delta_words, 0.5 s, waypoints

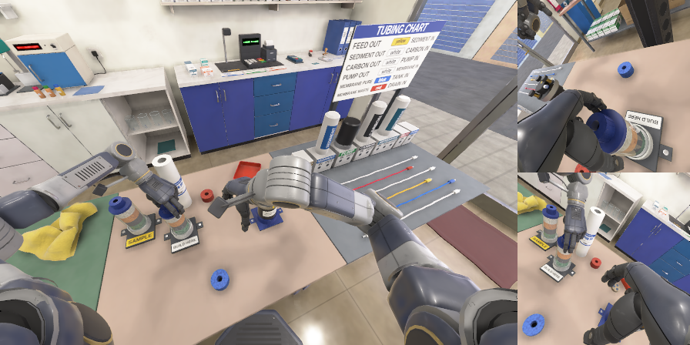R -59 401 242, -16 98 -9, -52 -1 85, 83, tips 15 -2 125, 23 96 125, 6 96 125, -10 40 66, -21 39 60. L -329 548 343, -1 100 0, -92 -1 39, 79, tips 15 1 124, 24 -94 125, 6 -94 125, -10 -40 62, -22 -39 57. Base. Head 0 46. Camera 1592, 0 72 70, 100 0 0

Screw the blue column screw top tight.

R right 0 open 1t500500500i500500500m500500500r500500500l500500499 L right 1 near 2 ccw 57 close 1t499499500i500500500m500500500r500500503l500500503 B500500500
